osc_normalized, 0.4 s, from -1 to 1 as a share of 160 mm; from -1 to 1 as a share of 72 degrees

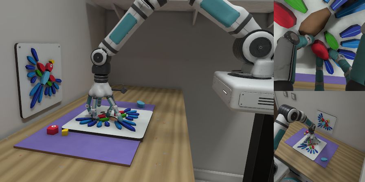R 630 12 37, 0 0 -100, 73 69 0, 43, tips 0 -30 147, 112 -36 130, 18 24 147, -17 24 147, -110 -36 132. Base. Camera 335 817 350, 17 -96 -23, -98 -18 5

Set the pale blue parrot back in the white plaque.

[-0.042, -0.088, 0.110, -0.001, 0.001, -0.077, 0.41, 0.000, -0.015, 0.000, 0.000, 0.000, 0.000, 0.008, 0.015, 0.000, -0.013, 0.015, 0.000, 0.000, 0.000, 0.000, 0.000, 0.000, 0.000]
